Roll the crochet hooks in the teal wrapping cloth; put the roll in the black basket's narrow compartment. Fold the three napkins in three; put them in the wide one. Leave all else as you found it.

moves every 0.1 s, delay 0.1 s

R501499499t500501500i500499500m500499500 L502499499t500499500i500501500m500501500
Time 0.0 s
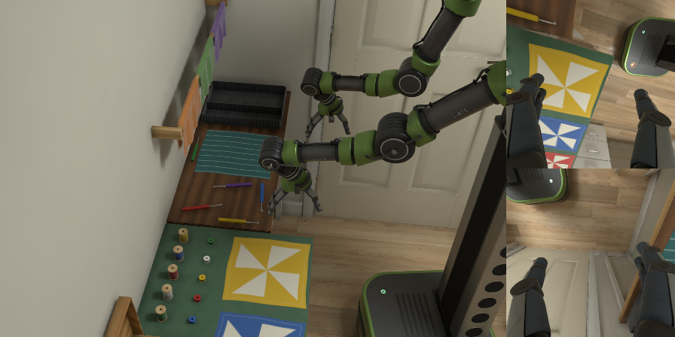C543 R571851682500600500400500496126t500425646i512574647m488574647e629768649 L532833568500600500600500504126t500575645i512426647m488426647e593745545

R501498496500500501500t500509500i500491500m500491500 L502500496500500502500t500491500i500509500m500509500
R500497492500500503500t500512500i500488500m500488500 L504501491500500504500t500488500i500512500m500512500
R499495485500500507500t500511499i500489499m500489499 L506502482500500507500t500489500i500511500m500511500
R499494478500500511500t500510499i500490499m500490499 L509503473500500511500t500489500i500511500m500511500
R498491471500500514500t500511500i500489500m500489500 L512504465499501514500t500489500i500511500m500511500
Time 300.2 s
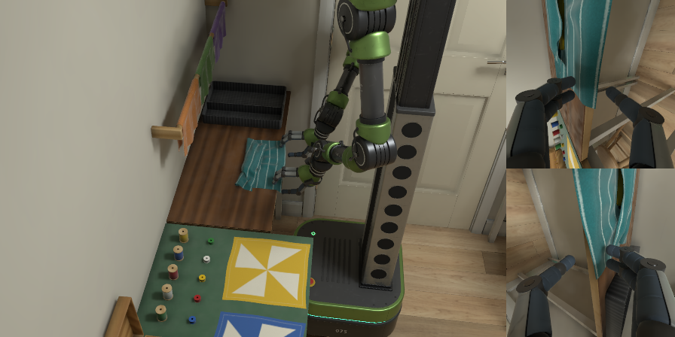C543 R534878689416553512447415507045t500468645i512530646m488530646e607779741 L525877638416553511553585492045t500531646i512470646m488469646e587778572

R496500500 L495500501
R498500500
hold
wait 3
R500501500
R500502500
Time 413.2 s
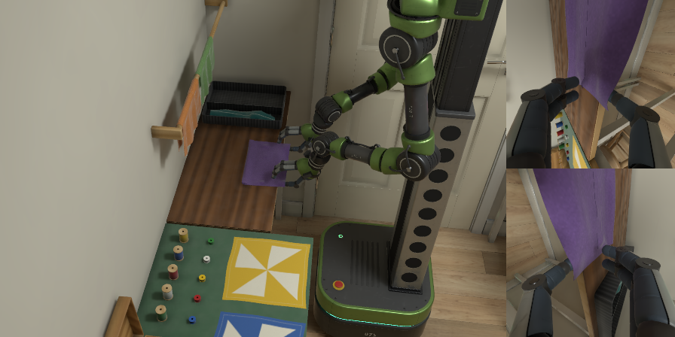C543 R532872690416553512448415507029t500476646i512523647m488522647e642798721 L525872641416553511552585493030t500524645i512477647m488477647e624798583

R502502500t500505500i500495500m500494500 L502502500t500495500i500505500m500505500
R502502500t500505500i500495500m500494500 L502502500t500495500i500505500m500505500
R502502499t500506500i500495500m500494500 L502502500t500495500i500505500m500505500
R503503499t500506500i500495500m500494500 L502502500t500495500i500505500m500505500
R503503500t500506500i500495500m500494500 L503502500t500495500i500505500m500505500
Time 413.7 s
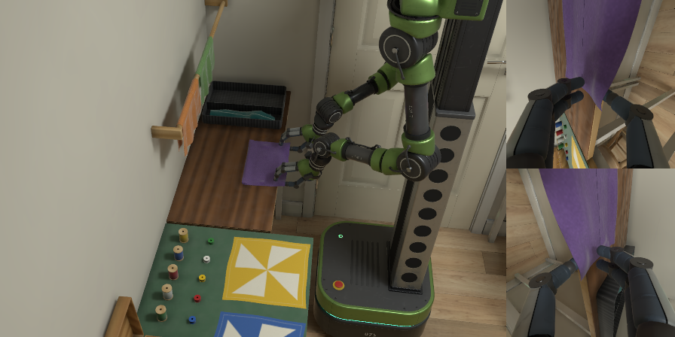C543 R533873690416553512448415507012t500485646i512516647m488514647e642798721 L526873641416553511552585493015t500516645i512484647m488484647e624798583

R503503500t500506500i500495500m500494500 L503502500t500495500i500505500m500505500
R503502500t500506500i500494500m500494500 L503503499t500495500i500506500m500505500
R503502499t500506500i500494500m500494500 L503503499t500495500i500506500m500505500
R503502500t500506500i500494500m500493500 Lt500495500i500506500m500505500
R503502500t500506500i500494500m500493500 L503502500t500495500i500506500m500506500
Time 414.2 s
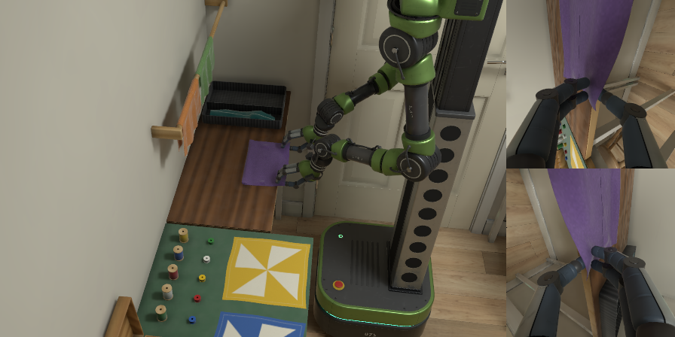C543 R534874690416553512448415507000t500493646i512508647m488505648e642798722 L527874641416553511552585493000t500509646i512492647m488491647e624798582

R502502500t500505500i500494500m500495499 Lt500495500i500506500m500506500
Rt500505499i500493499 Lt500495500i500506500m500506500
Rt500507497i500495498m500493497 Lt500497499i500503499m500502499
Rt500512494i500491496m500489495 Lt500492496i500507497m500507497
Rt500517491i500488494m500485493 Lt500486494i500511495m500511495
Rt500517491 Lt500484492i500514494m500513494
Ri500488494
Li500513494
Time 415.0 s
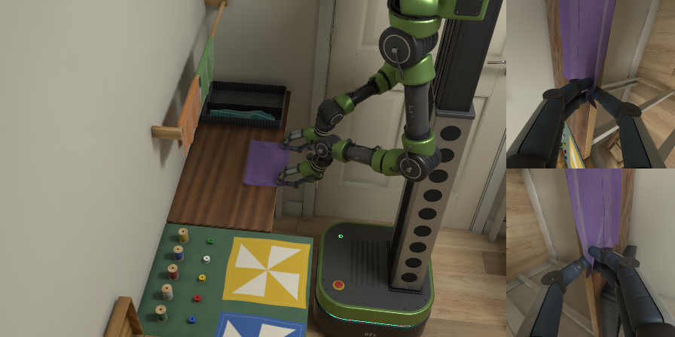C543 R534875690416553511448415507000t500495646i512505647m488504648e642798722 L527875641416553511552585493000t500506646i512496648m488495647e624798582

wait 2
R499497500500500499500 L499498500500500499500
R498495500500500498500 L498496500500500497500
R496492501500500495500 L496492500499500495500
R495490501499500493500 L494490500499500493500
R493487501499500491500 L492487501499500491500
R491485501499500490500 L490486501499500490500
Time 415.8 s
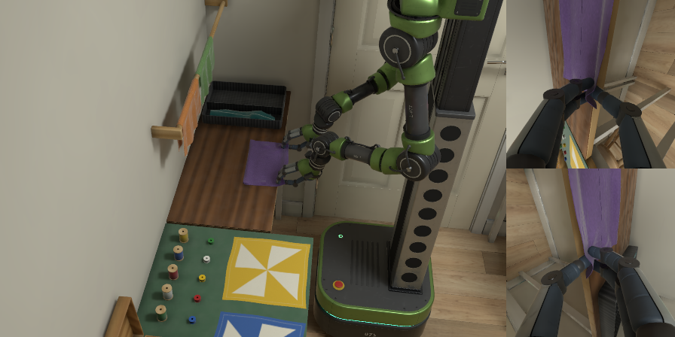C543 R533872690419557511443418508000t500495646i512505647m488504648e641798720 L526872641419558511557582492000t500506646i512496648m488495647e623798585

R489486501499500490500 L489486501499500490500
R488487502499500489500 L488487502499500489500
R487488502499500489500 L487488502498500489500
R487488502498500489500 L486489502498500489500
R486489502498500489500 L486489502498500489500
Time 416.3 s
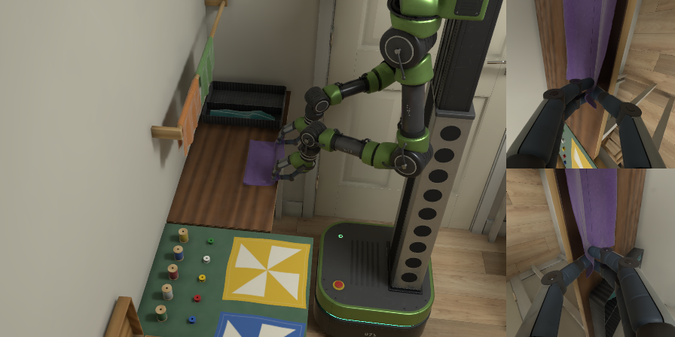C543 R528867690428569510431428509000t500495646i512505647m488504648e635800715 L521867642429570510569572490000t500505646i512496648m488495647e618800591

R486489502499500489500 L486489502499500489500
R486490502499500489500 L486490502499500489500
R485491502499500489500 L486492501498500489500
R485494502499501489500 L486494502498500489500
R485496502499501489500 L485496502498500489500
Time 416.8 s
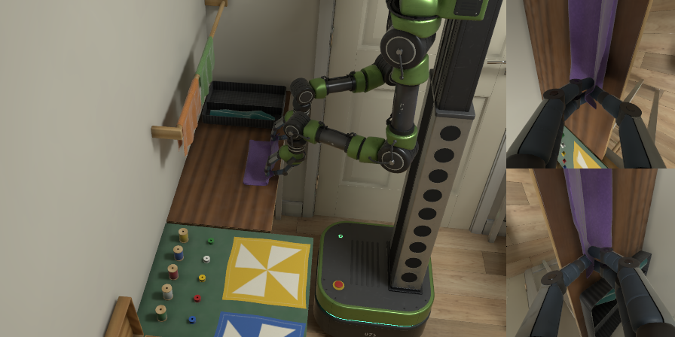C543 R522864691440580508421440510000t500496646i512505647m488504648e624801711 L516864643441580509579560489000t500505646i512496648m488495647e608801598

R486499502499500489500 L485499502498500489500
R485501502498500489500 L485501502499500489500
R485503502498500489500 L485503502499500489500
R485504502499500489500 L484504502498500489500
R485506502499500489500 L484505502498500489500
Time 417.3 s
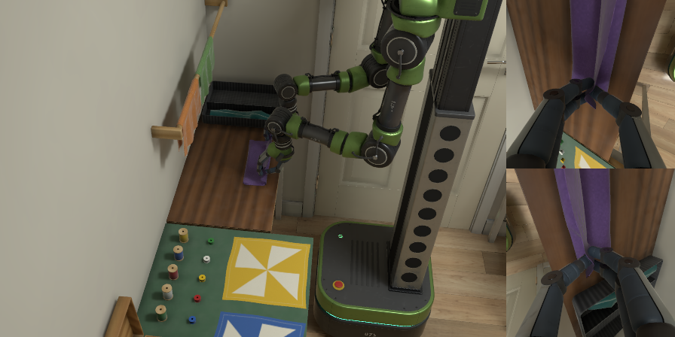C543 R516864692453588506413453512000t500496646i512505647m488504648e610801708 L509865643454588507588547488000t500505646i512496648m488495647e596801604

R484507502499500489500 L484507502498500490500
R485509502499500490500 L485509501499500490500
R487509502499500491500 L487510501499500492500
R490508501499500493500 L490508501499500493500
R493506501 L493506501
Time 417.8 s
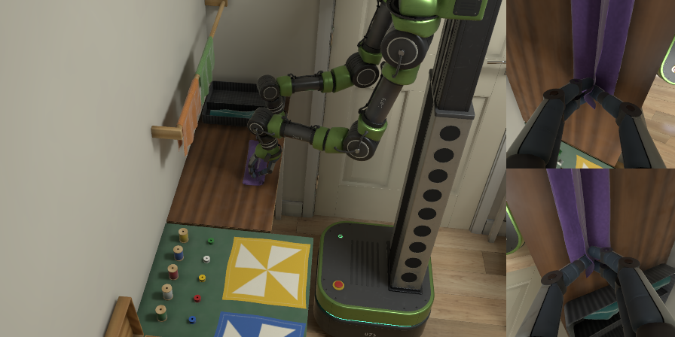C543 R510868693466594505407466513000t500496646i512505647m488504648e597799706 L503868644466594505593534487000t500505646i512496648m488495647e583799610

R496503501500500498500
R499501501500500499500 L499501500500500499500
hold
hold
hold
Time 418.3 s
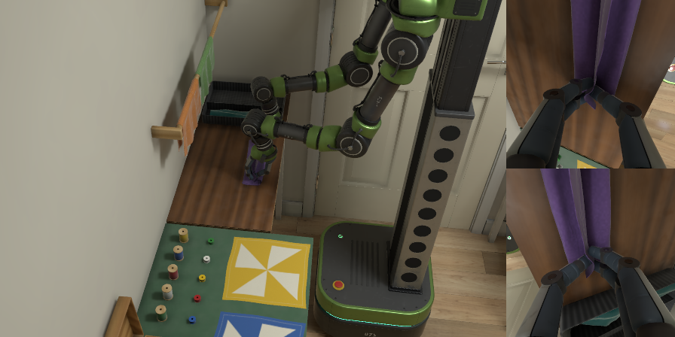C543 R509869693469595504406469513000t500496646i512505647m488504648e594798706 L502870644470595504594531487000t500505646i512496648m488495647e581798610

R501500500
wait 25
R500499500t500512493i500491495m500489494 L500499500t500489494i500510495m500510495
R499498500t500500497i500502498m500501497 L499498500t500501498i500498498m500499498
R496498501t500485499i500514499m500515499 L497498500t500514500i500485499m500486499
R495498501t500481501i500517500m500515499 L495498501t500518500i500485499m500484499
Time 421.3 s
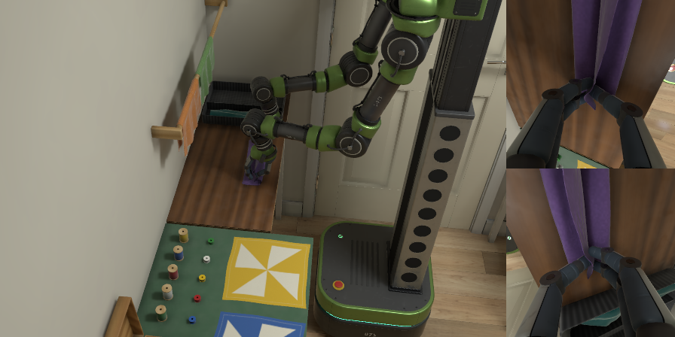C543 R508869693469595504406469513000t500493644i512508646m488507647e593798706 L501870644470595504594531487000t500509645i512493646m488492646e580798611

R492498501t500482501i500516501m500517500 L492498501t500517501i500483500m500484501
R491498501t500491500i500508500m500509500 L490498501t500508500i500490500
R489497501i500503500 L489498501m500496500
R488497502 L488498502m500499500
R488497502 L487497502
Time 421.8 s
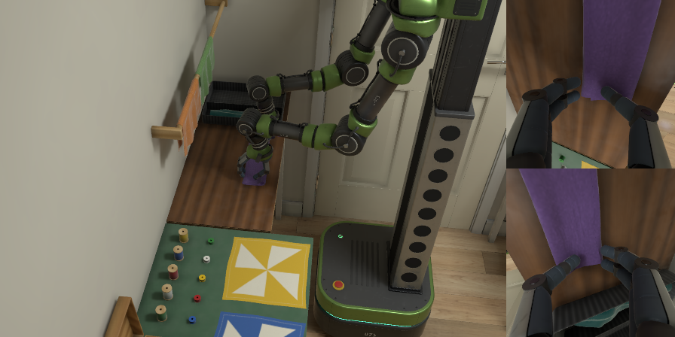C543 R504869694469595504406469513030t500476645i512523647m488523647e589796705 L497869645470595504594531487030t500524645i512477646m488477647e576797612

R487496502 L488496502
R487494501 L488494502
R489492501 L488492502
R490488501 L490488501
R492485501 L492484501
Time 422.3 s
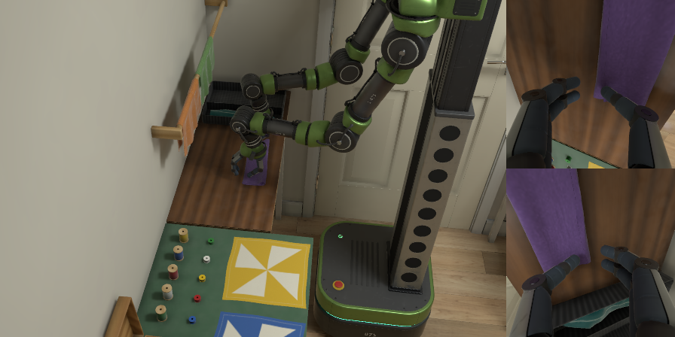C543 R499866694469595504406469513030t500476645i512523647m488523647e584795705 L492867646470595504594531487030t500524645i512477646m488477647e572795614

R495481501 L495480501
R497478500 L497478501
R499478500 L500479500
R501481500 L501482500
L502488499
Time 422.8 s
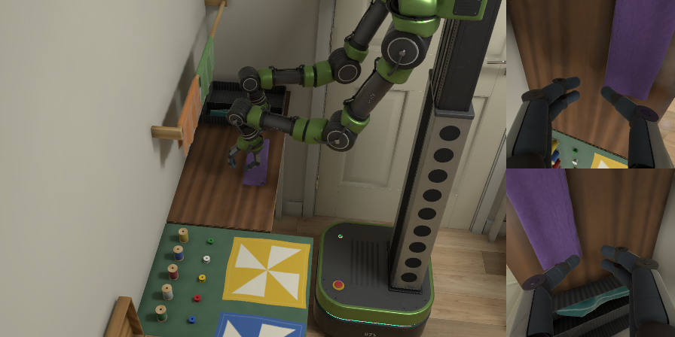C543 R497858695469595504406469513030t500476645i512523647m488523647e584794705 L490859646469595504594531487030t500524645i512477646m488477647e571795614

hold
hold
R501498500
hold
hold
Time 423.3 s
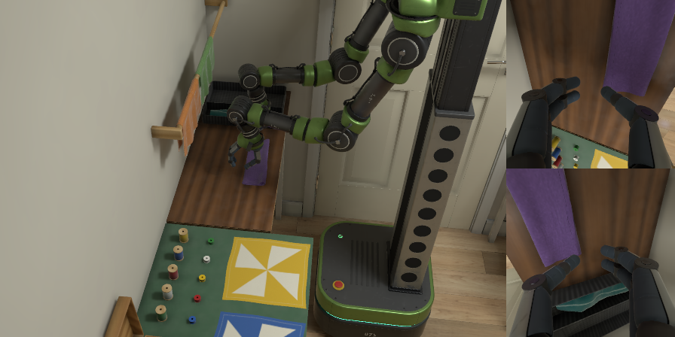C543 R497857695469595504406469513030t500476645i512523647m488523647e584794705 L490857646470595504594531487030t500524645i512477646m488477647e571795614

R501499498499502500500t500492500i500509500m500509500 L501498498
R502499497499505499500t500483500i500517500m500517500 L501497496500500501500
R502499495498509498500t500476500i500524500m500524500 L502496492500500502500
R502499493497513497500t500474500i500527500m500527500 L502495488501500503500
R502498491496516497500t500474500i500527500m500528500 L502493485501500504500
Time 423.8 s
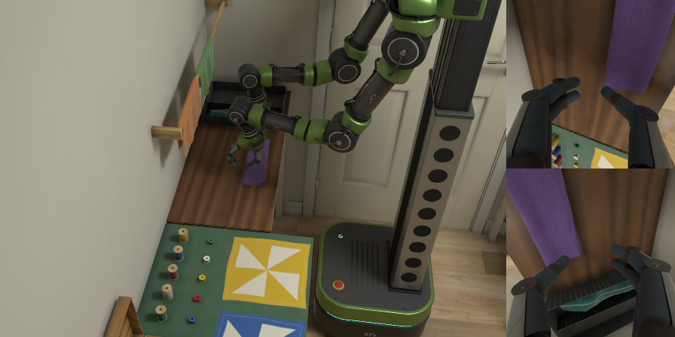C543 R498857693471596505407471521077t500452646i512546647m488546647e583794705 L491856644468595505594532487030t500524645i512477646m488477647e573795612

R502498490495518497500t500473500i500526500m500526500 L502492483501499505500
R503498490494519497500t500482500i500515500m500515500 L503492482500499505500
R503498490494519496500t500490499i500510499m500509499 L503491481500500505500
R503498490494520496500 L503491481500500505500
R502498490494520496500 L502490481500500505500
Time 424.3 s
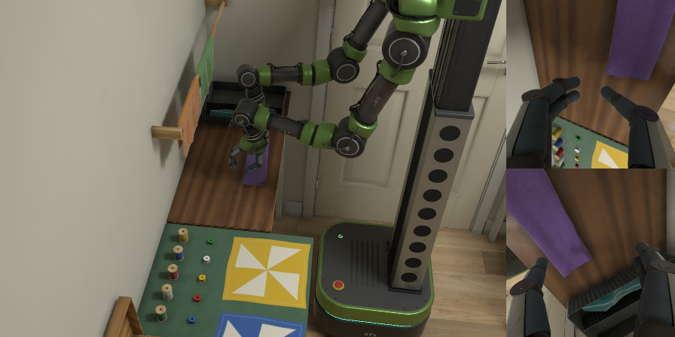C543 R498856689477597505415478547126t500425645i512573647m488573647e582793705 L491853636462592505591539487030t500524645i512477646m488477647e579798609

R502498490494520496500 L503491481500500505500
R502498489495520497500 L502490481501500505500
R503499489495520497500 L503491481501500505500
R504500489495520497500 L503491482501500505500
R504501489496520497500 L503491482500500505500
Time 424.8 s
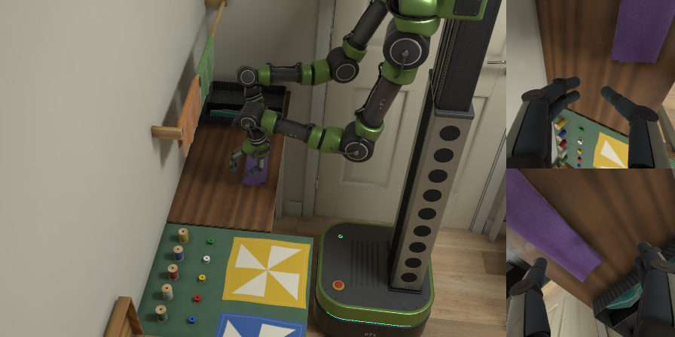C543 R499856685483599503431486571126t500425645i512574647m488573647e582794705 L492850629455589507588545488030t500524645i512477646m488477647e584799606

R504502489496520497500 L503491483500500506500
R505504488497520497500 L502491483500499506500
R506505488497520497500 L503491484501499507500
R506505488497520497500 L502491485501500507500
R505504488497520497500 L503491485501500508500
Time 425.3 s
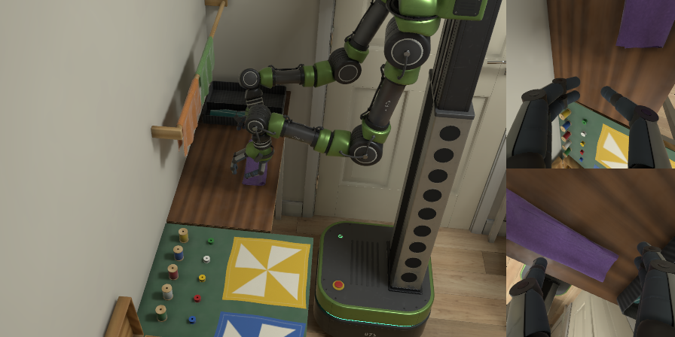C543 R501858680489599503453492588126t500425645i512574647m488573647e584795705 L492846622448585507584553489030t500524645i512477646m488477647e590801603

R505505488498521496500 L503490486501500508500
R506505488498521496500 L503491486501500509500
R506505488498521497500 L502491487501500509500
R506505488498520497500 L503491488501500510500
R505505488497520497500 L502490488501500510500
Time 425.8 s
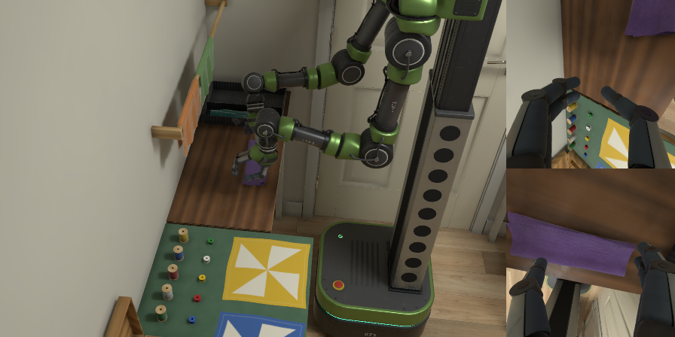C543 R503860675495600503481496598126t500425645i512574647m488573647e587796704 L492842616438578509577563490030t500524645i512477646m488477647e598801601

R505506488497520497500 L503490488501500510500
R505508489498519498500 L502490488501500510500
R505512490498517498500 L503491488501500509500
R505515491499513498500 L503491489501500509500
R505518493499509499500 L503492491501499508500
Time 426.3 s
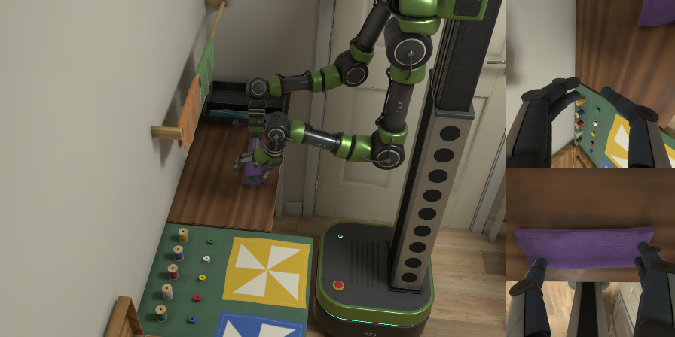C543 R504864670500600500506500600126t500425645i512574647m488573647e590796704 L493838611428569510568572491030t500524645i512477646m488477647e606802600

R504518495 L502494493501500506500
R503516497 L501495495500500504500
R502510498500501500500 L501497497500500503500
hold
hold
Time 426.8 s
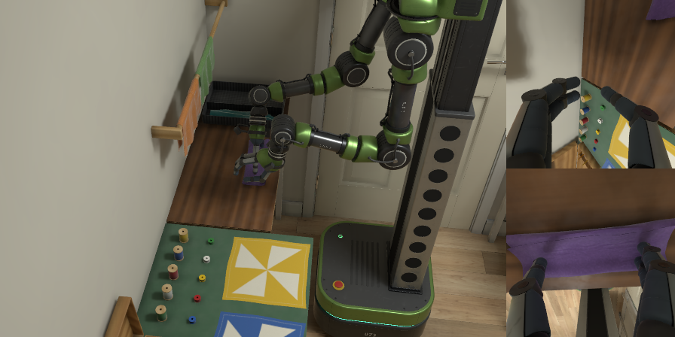C543 R505870669500600500511500599126t500425645i512574647m488573647e590796703 L493837609424564511564577491030t500524645i512477646m488477647e609801600

L501499500
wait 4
R501500500
R501501500
R501502500
R501502500
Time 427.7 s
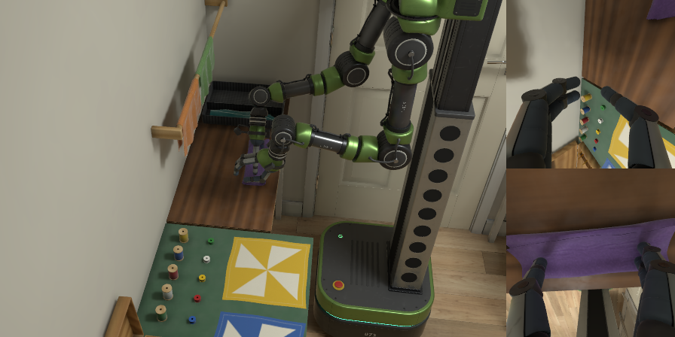C543 R505871669500600500511500599126t500425645i512574647m488573647e590796703 L493837609424564511564577491030t500524645i512477646m488477647e609801600

R501502500
R500502500
R500502500
R501502500
R501502501
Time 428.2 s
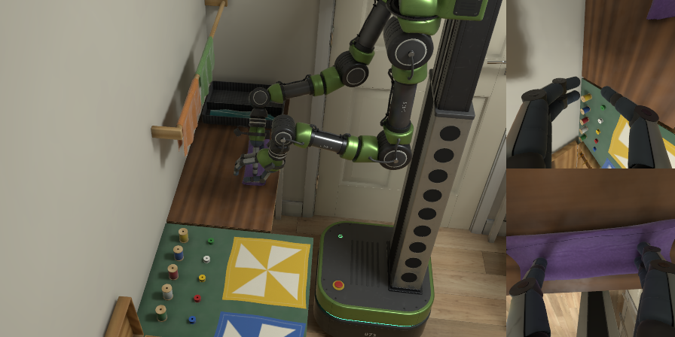C543 R505872669500600500511500599126t500425645i512574647m488573647e589796703 L493837609424564511564577491030t500524645i512477646m488477647e609801600

R501503501
R501503501
R501502500
R501502500
R501502500
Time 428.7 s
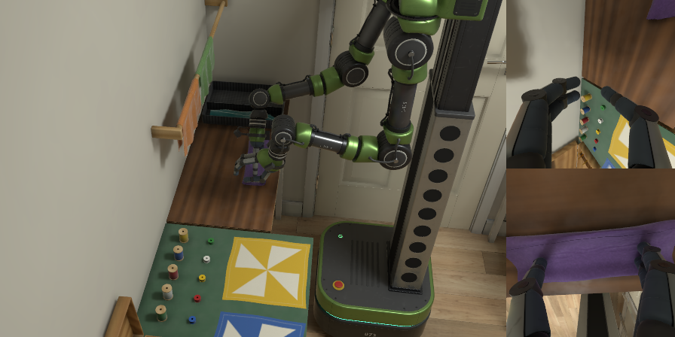C543 R505873669500600500511500599126t500425645i512574647m488574647e589796703 L493837609424564511564577491030t500524645i512477646m488477647e609801600

R501503500m500501500
R501503500
R501499500
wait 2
Ri500499500
hold
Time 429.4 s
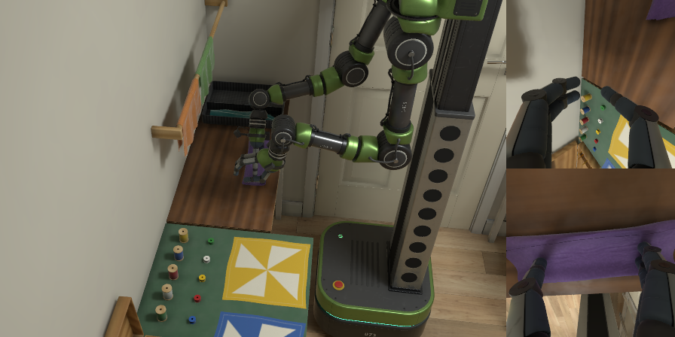C543 R505873669500600500511500599126t500425645i512574646m488574647e589796703 L493837609424564511564577491030t500524645i512477646m488477647e609801600

Rm500499499
hold
hold
R501501501t500501501m500501500
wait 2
R501501500500498500500
